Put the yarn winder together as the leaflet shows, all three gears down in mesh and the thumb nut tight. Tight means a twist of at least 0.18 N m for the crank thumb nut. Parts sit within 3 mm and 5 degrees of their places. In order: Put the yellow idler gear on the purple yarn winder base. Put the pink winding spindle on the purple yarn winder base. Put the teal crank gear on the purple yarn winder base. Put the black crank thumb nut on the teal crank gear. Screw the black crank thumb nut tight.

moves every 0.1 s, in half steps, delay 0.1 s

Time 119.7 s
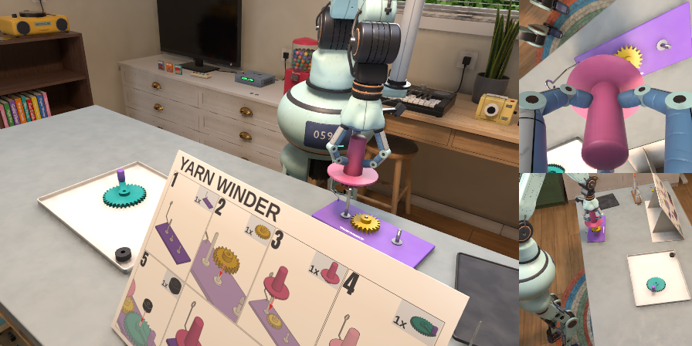C528 R550591434500600500482500402033t500475632i521512632m479511632e553462490

R500500500
hold
R500504500
R499508498
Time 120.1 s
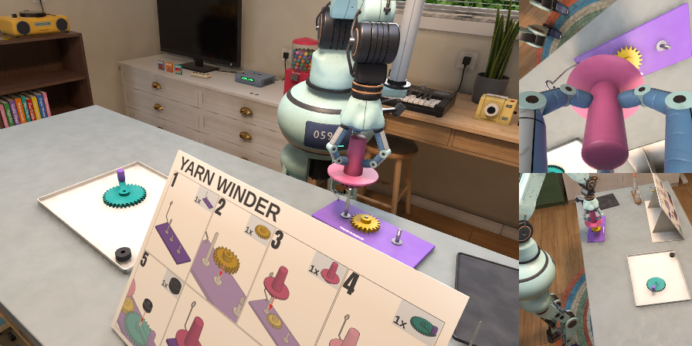C528 R550591434500600500482500402033t500475632i521512632m479511632e553462490

R499510498
R499510498
R500512500
R500510500
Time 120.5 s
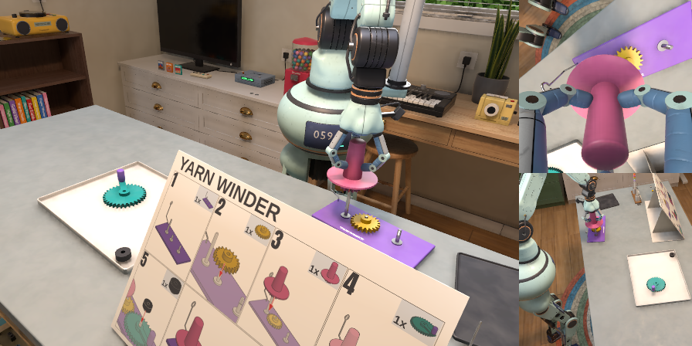C528 R550594434500600500482500402033t500475632i521512632m479511632e553463489

R500510500
R500510500
R500510500
R500510500
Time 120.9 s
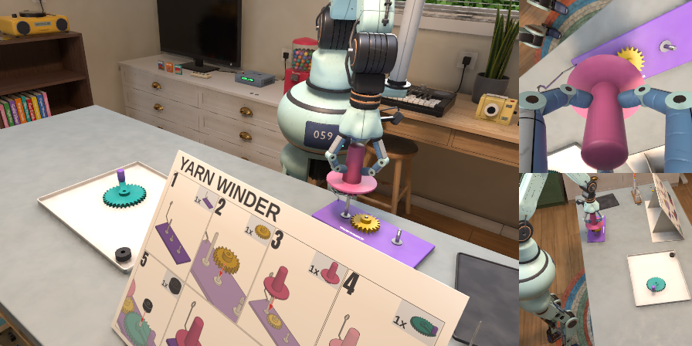C528 R550596434500600500482500402033t500475632i521512632m479511632e553465487

R500510500
R501510502
R500510500
R500510500
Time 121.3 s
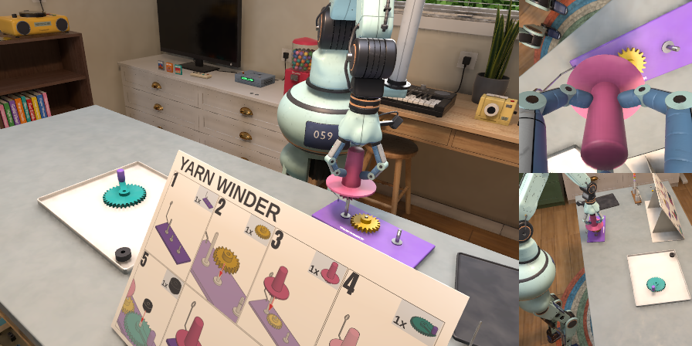C528 R550598434500600500482500402033t500475632i521512632m479511632e553466486

R500510500
R500510500
R500510500
R501510502
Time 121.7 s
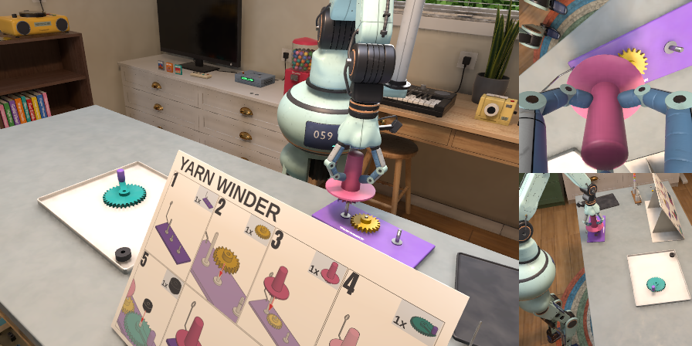C528 R550601434500600500482500402033t500475632i521512632m479511632e553467484

R501510502
R500510500
R500510500
R500510500
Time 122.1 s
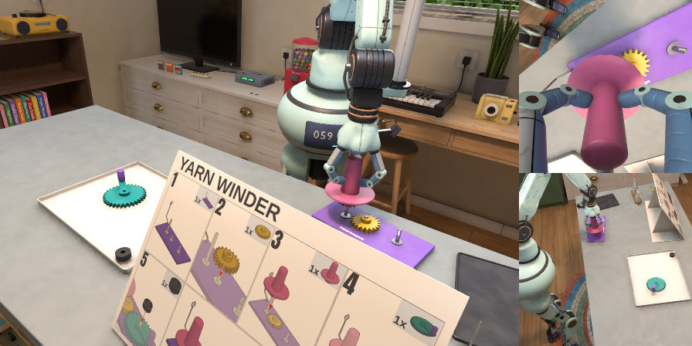C528 R550603434500600500482500402033t500476632i521512632m479511632e553468483

R500510500
R501510502
R501510502
R500510500
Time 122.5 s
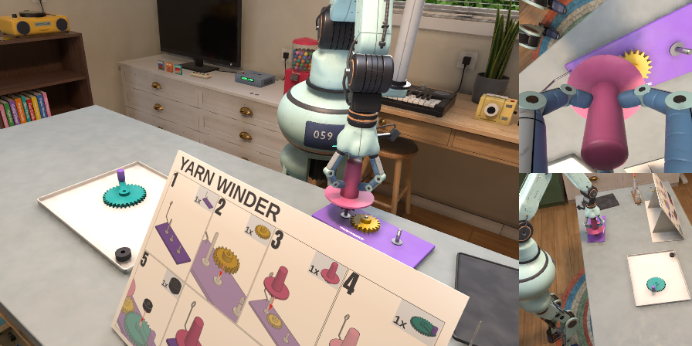C528 R551605434500600500482500402033t500476632i521512632m479512632e553470481

R500510500
R501510502
R501510502
R499510502
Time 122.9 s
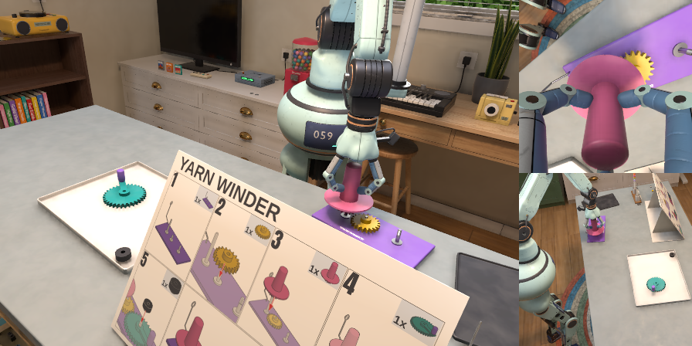C528 R551608434500600500482500402033t500476632i521512632m479512632e553471480

R499510502500502500500
R501506502500512500500
R501502502500524500500
R499502502500532500500
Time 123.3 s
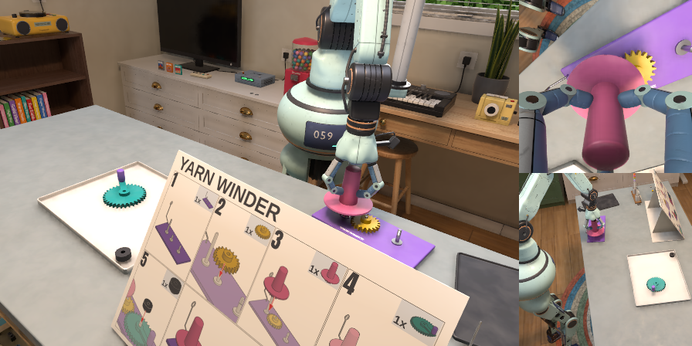C528 R551609434500600500476500403033t500476632i521512632m479512632e552472479

R499502502500534500500
R499502502500532500500
R499500502500532500500
R501500502500532500500
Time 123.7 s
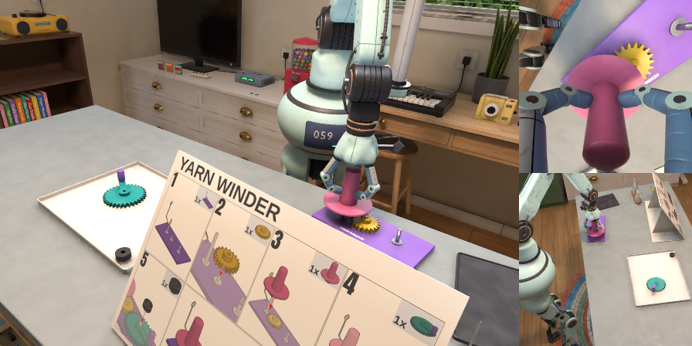C528 R550610434500600500453500412033t500476632i521512632m479512632e552473479

R501502502500532500500
R499504502500520500500
R499508502500508500500
R499510502
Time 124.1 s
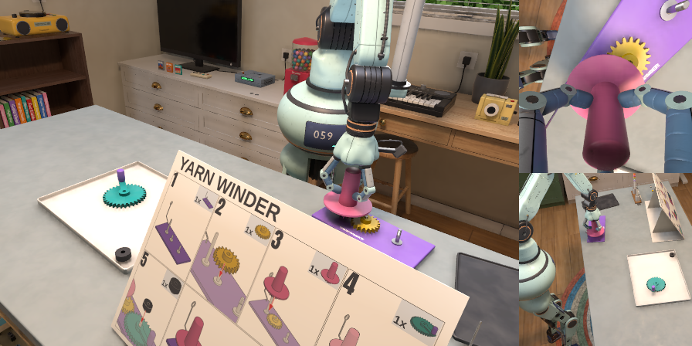C528 R550611434500600500438500421033t500476632i521512632m479512632e553473478

R499510502
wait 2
Rt500503499i493496497m506497497
Rt500501500i499499500m501500500
R501500502t500498500i501501500m498501500
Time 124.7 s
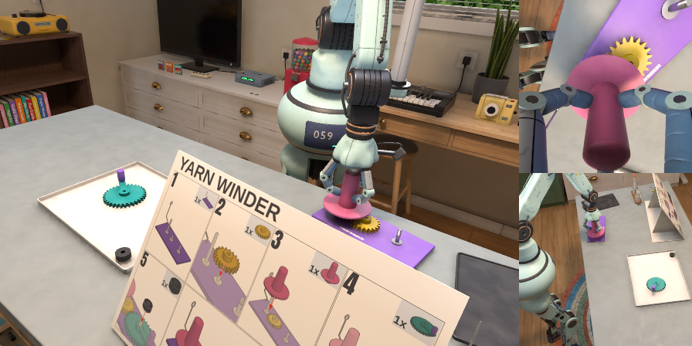C528 R550612434500600500438500422033t500476631i521512632m479512632e552474477

R501496502t500496500i503502500m497502500
R499482502t500493501i505503500m494503500
R498462501i505503500m494503500
R500440500m496502500
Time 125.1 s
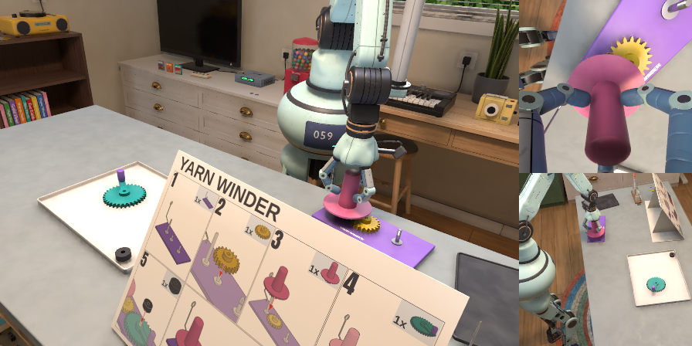C528 R550610434500600500438500422040t500472632i525514633m476514632e552473479

R500426500t500499500
R498432501502498499500i500501500
R490442501502494499500i499500500
R466456504500488500500
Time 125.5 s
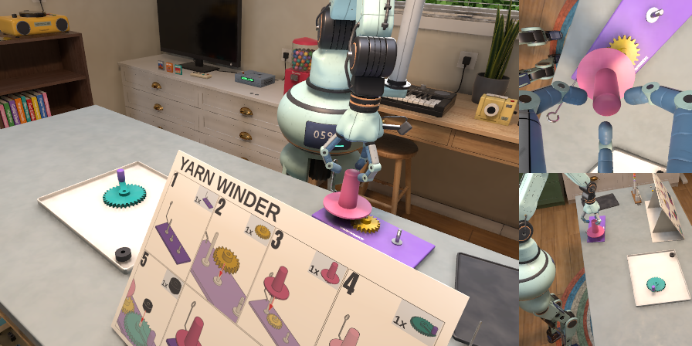C528 R550596434500600500438500421048t500468632i528516633m472516632e553465487

R440468507500480500500
R411476509500470500500
R393484512501460502500
R387490512501454502500
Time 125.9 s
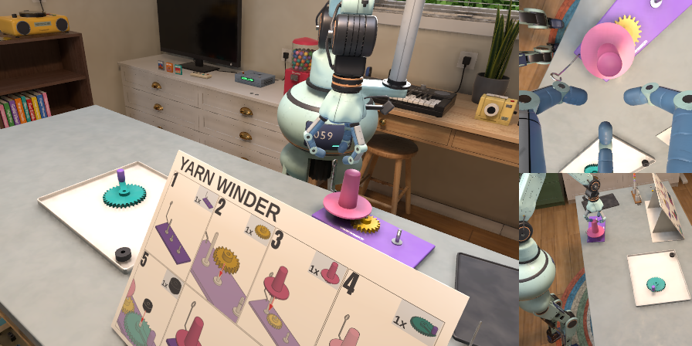C528 R538588436501600499451500413048t500468632i527516633m472516632e547461493

R385494512501450502500
R379496514501446502500
R379500514501444502500
R384504515501444502500
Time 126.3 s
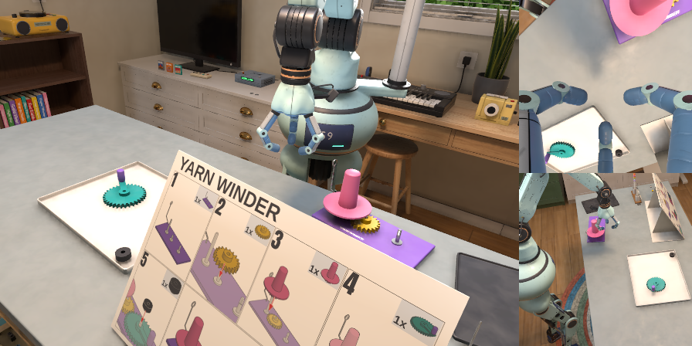C528 R512586439501600499487500401048t500468632i527516633m472516632e536462495

R381506513501440504500
R385508512501440504500
R385510512501440502500
R384512515501438502500
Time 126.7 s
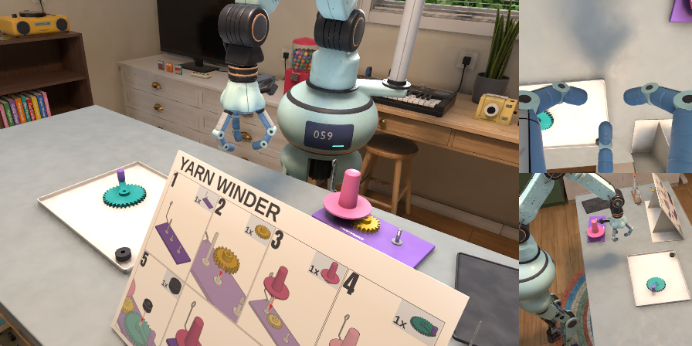C528 R486587442501600500532500405048t500468632i527516633m472516632e524467494

R384514515501438502500
R383518513501440502500
R385520512499442502500
R383526513499444502500
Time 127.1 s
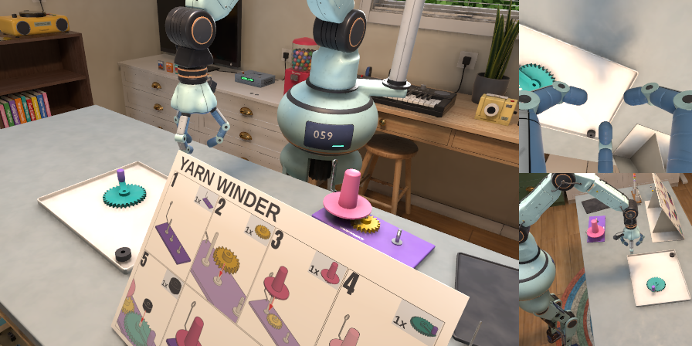C528 R461590445501600500571500429048t500468632i527516633m472516632e510476494

R385530512501446502500
R387536513501448502500
R393542512499452502500
R409550509499462502500
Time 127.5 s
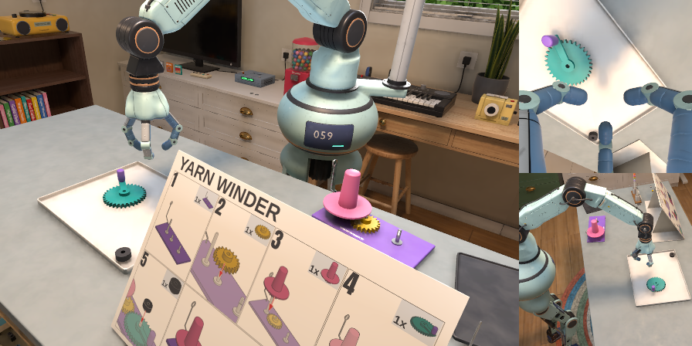C528 R435596448501600501593499464048t500468632i527516633m472516632e495491494

R429554508499470502500
R457550504499478502500
R481542499501486502500
R493524498
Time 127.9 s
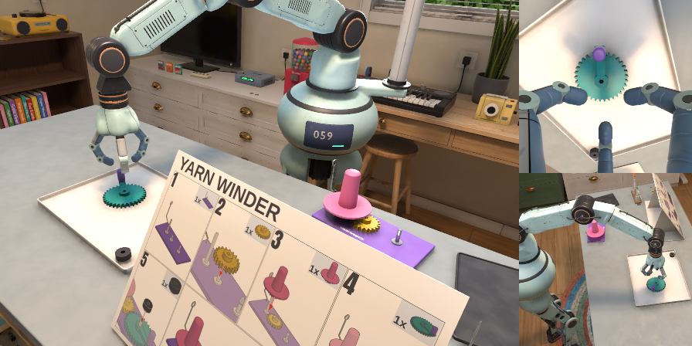C528 R419607450501600500599499487048t500468632i527516633m472516632e484508494

hold
R500500500499500502500
hold
hold
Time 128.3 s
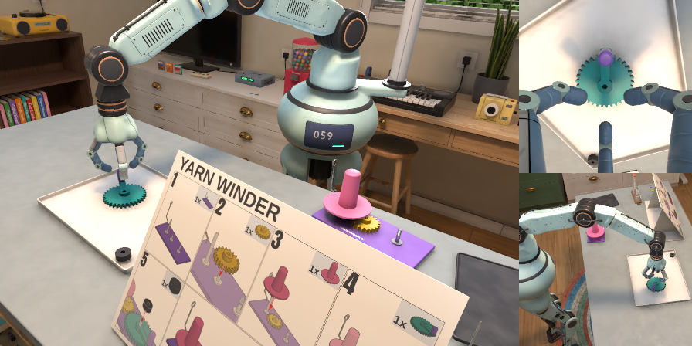C528 R418610450500600500600500490048t500468632i527516633m472516632e484511494

R499512498500502500500t500503500i498498500m503498500
R499526498500504500500t500502500i497498499m503498499
R499538498500504500500t500502500i498499500m502499500
R499544498t500501499i497498498m503498498
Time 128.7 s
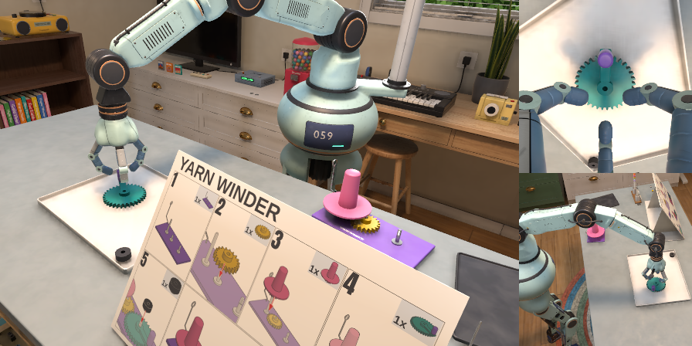C528 R418613450500600500599500489044t500470632i526515632m474515632e483513493

R500544500t500501500i500500501m500500501
R500538500
R500530500
R500520500
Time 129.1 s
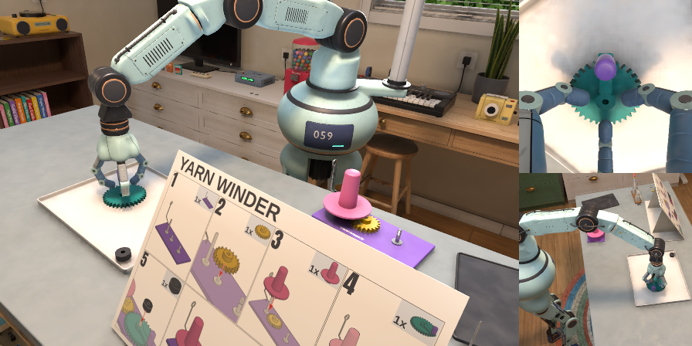C528 R418622450500600500599500488041t500471632i525514633m475514632e482519492

R500510500
R500504500
hold
hold
Rt500505500i495497500m505497500
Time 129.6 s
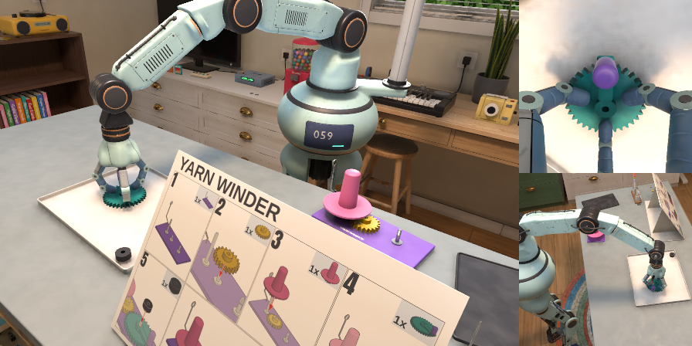C528 R418624450500600500599500488042t500471632i525514633m475514633e482521492

hold
hold
Rt500503500i496497500m505498500
Ri496498500m504498500
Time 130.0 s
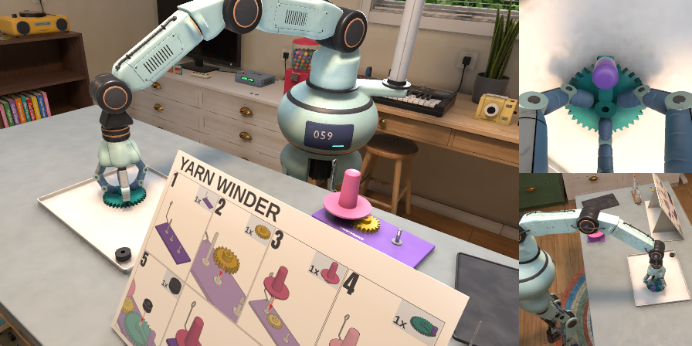C528 R418625449500600500599500488032t500476632i520512633m479512633e482521492

Rt500503500i496498500m504498500
Rt500503500i496498500m504497500
Rt500504500i496498500m500499500
Rt500504500i500501500m499500500
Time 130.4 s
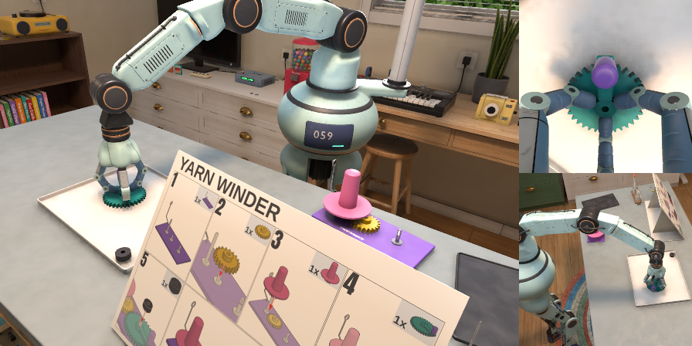C528 R418624449500600500599500488024t500480633i517509633m483510633e482521492

Rt500500499i498499498m503499498
Rt500503498i494496496m508496496
Rt500505496i490494493m512494493
Ri490495494m510494494
hold
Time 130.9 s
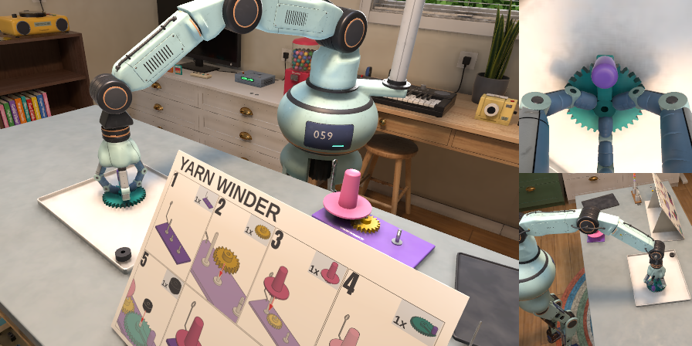C528 R418625450500600500599500488021t500480632i516509632m484509632e482521492

hold
R500482500500502500500t500506497i491495495
R504462499500506500500t500506496m510495494
R523448493500514500500
